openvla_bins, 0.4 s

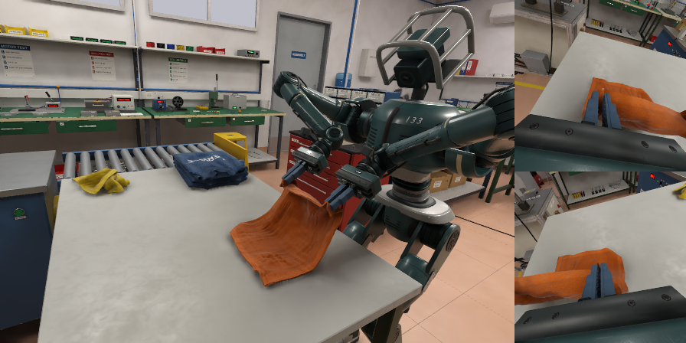R 93 23 870, -75 62 -23, -51 -32 80, 4. L 190 82 720, -77 58 -24, -50 -32 81, 8. Base. Camera 1274, 6 -94 -33

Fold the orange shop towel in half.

116 139 136 134 130 118 0 111 140 135 132 127 119 16 128 128 128
